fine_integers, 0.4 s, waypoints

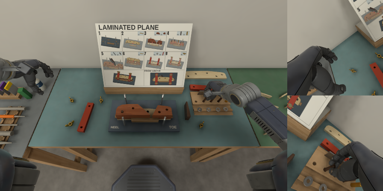R 480 -322 66, 3 0 -100, 100 0 3, 3, tips 15 37 125, 24 55 126, 7 55 126, -10 40 66, -22 39 59. L 430 377 242, 0 0 -100, -100 0 0, 67, tips 15 -6 125, 24 -88 125, 7 -88 126, -10 -41 66, -22 -39 60. Base. Head 0 57. Camera 102 0 666, 54 0 -84, 0 -100 0
48023,-32184,6601,22064,22077,398,295,1472,3737,12511,2391,5542,12614,661,5524,12586,-1012,4033,6586,-2164,3907,5938,43041,37700,24207,-22224,22175,7,6715,1473,-579,12453,2376,-8796,12545,654,-8791,12552,-1005,-4057,6614,-2167,-3930,5958,0,0,0,16,9993

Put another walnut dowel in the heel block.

48025,-32121,7095,22064,22079,391,0,1549,4489,12200,2349,5237,12557,612,5312,12437,-1012,4033,6286,-2064,3907,5738,43050,37792,24172,-22229,22179,-1,6719,1510,-548,12454,2376,-8849,12540,649,-8846,12553,-1006,-4056,6556,-2118,-3930,5927,63,33,-4,-6,9905
